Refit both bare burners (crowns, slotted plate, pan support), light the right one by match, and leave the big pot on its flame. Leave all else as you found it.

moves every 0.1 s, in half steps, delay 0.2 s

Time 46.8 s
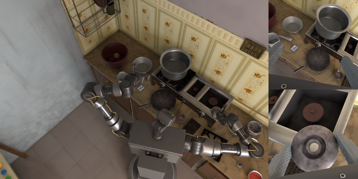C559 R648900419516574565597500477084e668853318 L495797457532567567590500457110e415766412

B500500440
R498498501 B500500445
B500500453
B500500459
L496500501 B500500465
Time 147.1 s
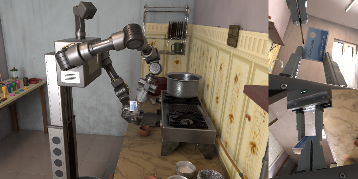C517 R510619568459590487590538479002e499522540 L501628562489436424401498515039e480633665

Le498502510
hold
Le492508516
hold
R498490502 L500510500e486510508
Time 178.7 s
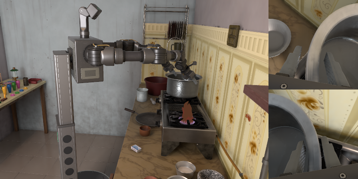C517 R619615669562573529542501409025e538555601 L591615732562573529542500409030e488555725

hold
hold
hold
hold
hold
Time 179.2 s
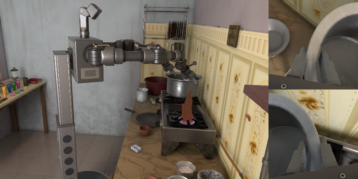C517 R619615669562573529542501409024e538555601 L591615731562573527540499409024e488554726

R500486496 L498486506
R500472496 L498472504
R500456496 L498456504
R496446492 L494446502
R484438482500502496500 L486444492502498498500
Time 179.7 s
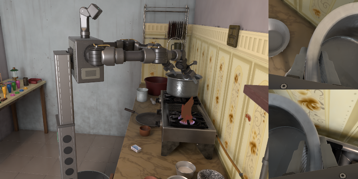C517 R620613670561574529542501409024e538553601 L592613731561574527540500409024e488552726

R476442470500504496500 L482448482502500498500
R465456454500506496500 L476462466502502498500
R455478439500508498500 L471480454504504498500
R449486429498508498500 L469488446504506498500
R447488431500506498500 L469490446504506498500
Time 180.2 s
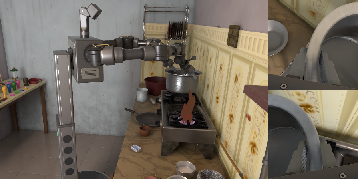C517 R614604661563573526537501407024e539548589 L587605724563574524537499407024e487547730

R453488443500504498500 L471490454504504498500
R463488458500502498500 L478490470502502498500
R478488478 L486490486
R488490492
R494492500500498500500
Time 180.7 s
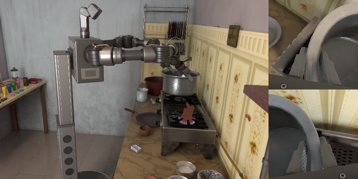C517 R605604649565573522532501405024e539547576 L582605713564574521532499405024e486546732

L498492506
hold
B500500496
B500500486
B500500472
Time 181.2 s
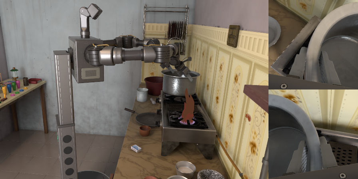C517 R605604649565573522531500405024e539547576 L583605713564574520531499405024e486546732

R494490490 L498490498 B500500457
L500490494 B500500445
R496490486 B500500435
L498488496504496498500 B500500430
R490488494 B500500427
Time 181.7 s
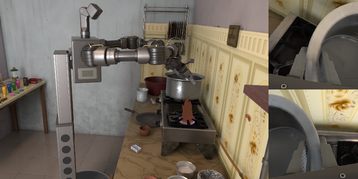C517 R604604615567573510515500401024e527547554 L593605682567574509515499401024e501546717

B500500428
B500500431
B500500438
B500500447
R494488506 B500500458
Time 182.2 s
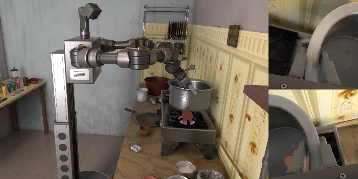C517 R591604563568573493489501401024e501547525 L598605631567574492489499401024e518546688

L500490512 B500500472
R496488510 L500490516 B500500487
R496488514 L500490520
hold
hold
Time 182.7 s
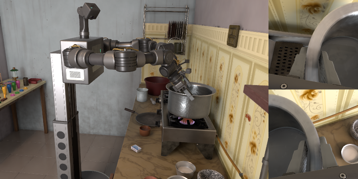C517 R584604546567573487480501402024e490548516 L596605613566574486480499402024e522546678

R494488500
hold
hold
hold
L500490508
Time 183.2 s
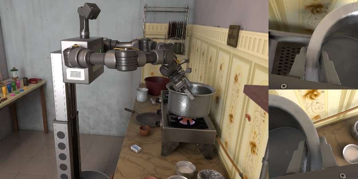C517 R584604547567573487480501402024e491547517 L597605614566574486480499402024e522546679

hold
hold
R494494506 L492498506500498500500
R496498508 L490502510
R496506508 L490508508
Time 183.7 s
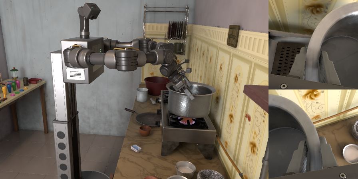C517 R584604548567573487481500402024e491548517 L596606615566574485480499402024e522546679

R496510506 L494512506500498498500
R496508504 L494508504
R496498502
hold
hold
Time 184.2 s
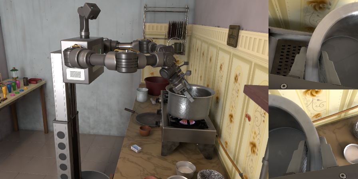C517 R585608549567573488482500402024e491550517 L596609616566574486481498402024e523549680

L494492502
hold
hold
R492490504
R490488502502500498500 L494492502
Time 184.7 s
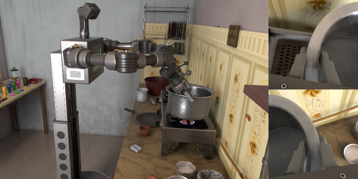C517 R585608549567573488482500402024e491550517 L596609616566574486481498402024e523549680

hold
hold
hold
hold
R496500504 L496504502
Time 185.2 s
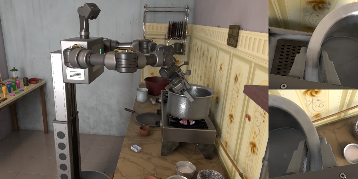C517 R584607549567573487481500402024e491549517 L596609616566574485480498402024e523549681

R496508502 L498512502502498498500
R496516502 L498518502
R498514502 L498516502
R496512502 L496514502
R494508502 L494508502504496498500
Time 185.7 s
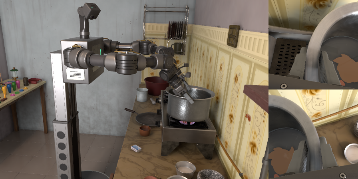C517 R585612549568573488482500402024e491552517 L596613616566574485481498402024e523551681

R494504502 L492504502
R494500502 L494502502
R492498502500500500500
hold
hold
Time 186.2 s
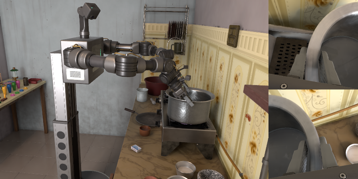C517 R585614548569572488482501402024e491554516 L596615616567573486481499402024e523553680

R496496502
hold
L496496502500500500500
hold
hold
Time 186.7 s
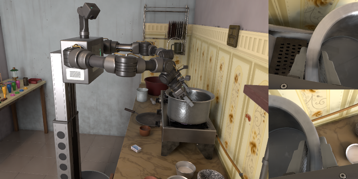C517 R585614549569572488482501402024e491554516 L596615616567573486481499402024e523553680

hold
hold
hold
hold
hold
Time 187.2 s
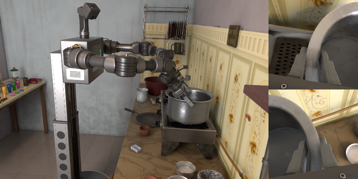C517 R585614549568572489482502402024e491554516 L596615616567573486481499402024e523553680

hold
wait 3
R498500502498498502520 L498498502500500500520
hold
hold
hold
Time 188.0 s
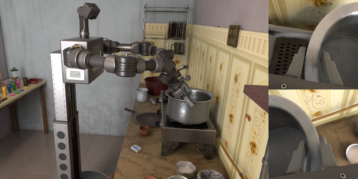C517 R585614549568572489483501402037e491554516 L596615616567573486481499402044e523553680

R498500500 L500500500
R496486498 L498490500500498502500
R492470500 L492474500
R482452502 L482454502
R470440506 L470442504
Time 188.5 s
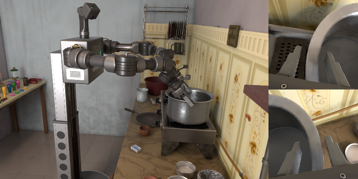C517 R584612549568573488483501402044e490553516 L595613616566574487482499402044e523551680

R452434511 L452434511
R434434515 L434436513
R428438513e478450480 L428436513e496442524
R430442513e478436486 L430442513e490428516
R444456509e480436494 L444456511e488430508
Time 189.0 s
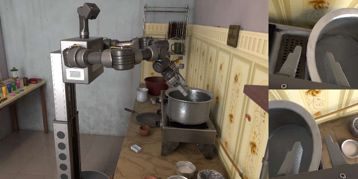C517 R571596551568572489483501401044e486543512 L583597618566573486482498402044e523540686

R462470506e484448498 L462472508e488446504
R482486502e492468502 L482486504e492466500
L496498502
hold
R502502500
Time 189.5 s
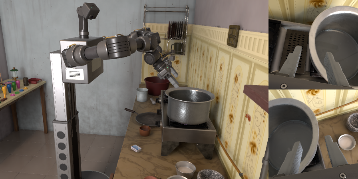C517 R562589553568572488483501402044e483532511 L574590620566574487482499402044e521529688

hold
hold
hold
R500502502 L496498502
R502504500
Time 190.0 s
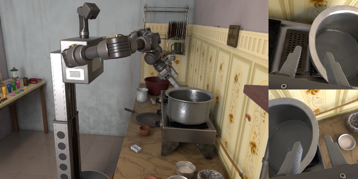C517 R563589553568573488483501402044e483532511 L574591620566574487482499402044e521529687

R502502500
hold
hold
R482498508500496502531e494484500
R462496516498492506500e486464498
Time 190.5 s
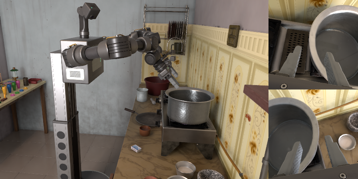C517 R563590553568573488483501402044e483532511 L573591620566574487482499402044e521529688

R434492525498486508500e476446498
R412494535498482510500e468438494
R400510539496478512500e470450492
R400530537496474514500e480478490
R418560531496472516500
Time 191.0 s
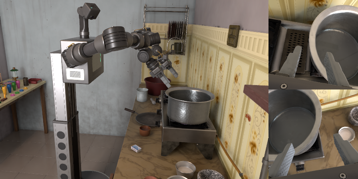C517 R546589560564577495496498400075e477520510 L573591620566574487482499402044e521529688

R438588525496474516500
R456606519496474516500
R466610514496476514500
R466610514496476512500
R464610514496478512500 L498498500
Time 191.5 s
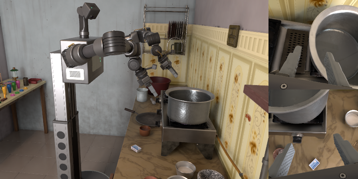C517 R531611566553584506519495402075e479531506 L574591620566574487482499402044e521529688

R466608514498478512500
R466608512498476512500
R468610510498476512500
R468608512496478512500
R468608512496478512500e504568506
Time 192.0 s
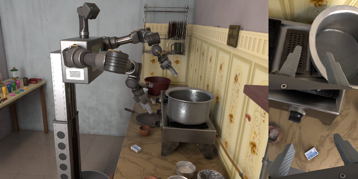C517 R522639569542590513539495408075e480553504 L573591620566574487482499402044e521529688

R466608512496476512500
R466606512498478512500
R464606512498478512500
R468604510496478510500
R470596510496480510500
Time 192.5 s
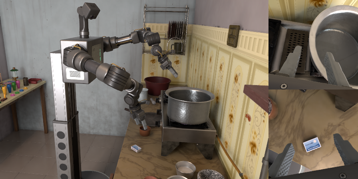C517 R514667572528594517557498418075e481571507 L573591620566574487482499402044e521529688

R476572508498484508500
R484548506500490506500
R492524502500494502500
hold
hold
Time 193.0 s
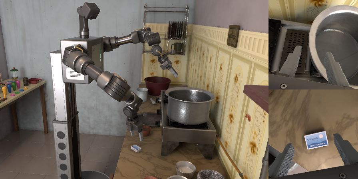C517 R508684574520596519567501426075e481582510 L573591620566574487482499402044e521529688

hold
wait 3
R502500500
Re506494504
hold
hold
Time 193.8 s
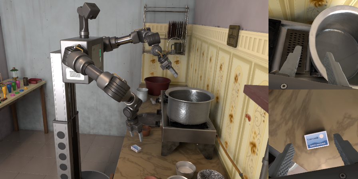C517 R509684574520596519567501426075e481582510 L573591620566574487482499402044e521529688

hold
R498512498
R498530496
R496550494
R496562494
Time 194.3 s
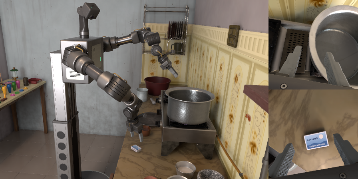C517 R508687574520596519567501426075e481583511 L573591620566574487482499402044e521529688

R496562494498502498500
R498552496
R500540498
R500528500
R500516502
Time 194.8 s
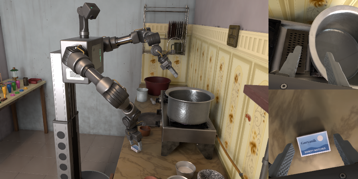C517 R508701572521596518567500425075e479593514 L573591620566574487482499402044e521529688

hold
hold
R502498500500500500497
hold
hold
R500500500500500500497
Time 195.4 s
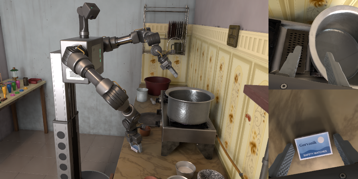C517 R508703573521596518567500425073e479594515 L573591620566574487482499402044e521529688

hold
R498498500500500500497
hold
R500500500500500500497
hold
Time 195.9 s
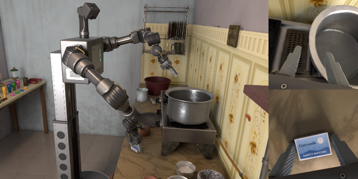C517 R508703573521596518567500425066e479594515 L573591620566574487482499402044e521529688

R500500500500500500497
hold
R500500500500500500497
R500500500
R500500500500500500497
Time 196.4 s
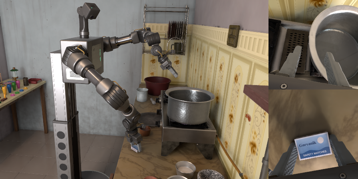C517 R508703573521596518567500425058e479594515 L573591620566574487482499402044e521529688

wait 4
R500480500 L490500502
R498460500 L478500502e494482500
R496432498 L460498505e490468498
R490416494 L444498505e486460496
R490398492 L432498507e480448492
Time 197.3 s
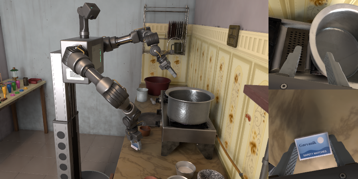C517 R508695572521596518567500425058e479589512 L569591620566574487482499402044e520525688

R490392494e506422472 L426500507e474440484
R496388496 L432498507e472442482
R498388498 L440500507e474452480
R500388502 L458500507e478464484
R500384502 L472502504e484474486
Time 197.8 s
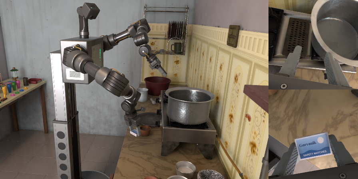C517 R506668571521596518567500425058e480570505 L552590622567573487482499402044e513512684

R500386500 L486502502
R502386500
R500392502
R500402502
R500436502e494442502
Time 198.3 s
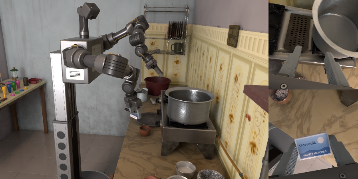C517 R506639571521596518567500425058e479549503 L549591622566574487482499402044e511509683

R500472500e498472504
R500494500
hold
hold
hold
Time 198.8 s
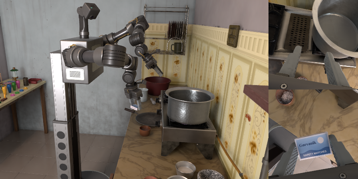C517 R506630571521596518567500425058e478541503 L549591622566574487482499402044e511509683

hold
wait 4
L500500500 B500500501
B499500506
B498500513
L500500502 B497500520
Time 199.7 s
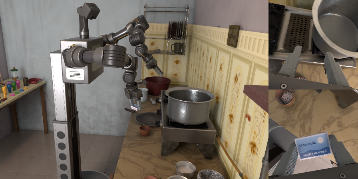C517 R506630571520596518567500426058e479541504 L549591623566574487483499402044e511509683

B496500526
R500500504 L500500504 B494500532
B493500538
B493500544
R500498502 L498498502 B492500549
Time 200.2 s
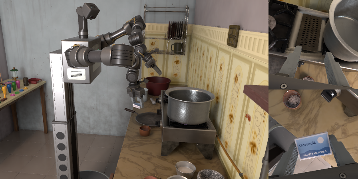C517 R510630583518596520574500433058e490541512 L547591638567574494493499400044e503509694

B491500555
B490499560
L498500504 B489499564
R498498502500498500500 B488499568
B488499571
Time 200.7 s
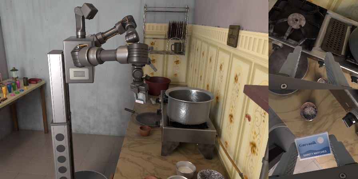C517 R514630607514596524587500450058e509541534 L539591669567574509514499401044e484509714

B488499576
B487499578
B486499580
R498500500 B486499583
B486499584
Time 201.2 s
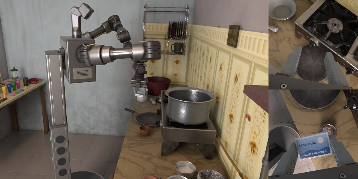C517 R512630639506596527597500477058e527541567 L517591706562574527541499409044e452509734

R498500500 B486499586
B485499586
B485499586
B486499585
L498498498 B486499585
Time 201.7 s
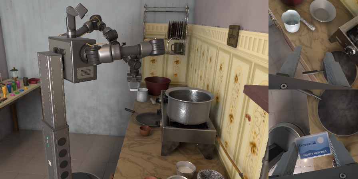C517 R498630673497596527600500509058e535542609 L482591738550574545568499427044e411509744

B486499583
B486499581
B487499577
B488499575
B489499571
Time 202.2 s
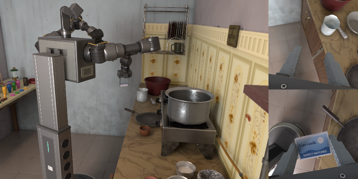C517 R475630699489596525592500539058e530542651 L440591757534574558587499451044e371509741

B489499568
L502500500 B489499563
B490499558
B491499553
B492499548
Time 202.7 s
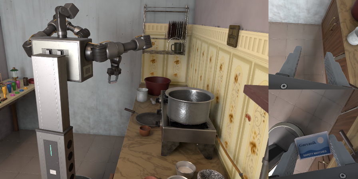C517 R452630715483596522580500561058e517542681 L404591762519574565596499474044e341509730

R502500498 B493499542
L504500500 B494499537
B495499531
B496499524
B497499517
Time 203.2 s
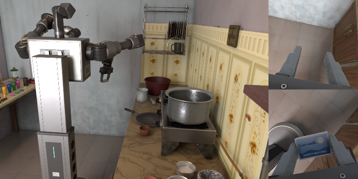C517 R435630721480596519569500572058e505542698 L381591761509574567599499489044e324509719

R504500500500502500500 L502500500 B498499511
R504500500 L504500500
B502499500
B508499498
B515499496
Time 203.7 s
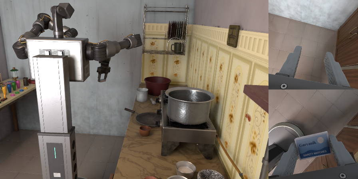C517 R432630723480596518567500574058e502542702 L377591760506574567600499492044e321509717

B522499496
B527499496
B533500495
B539500493
B545500490
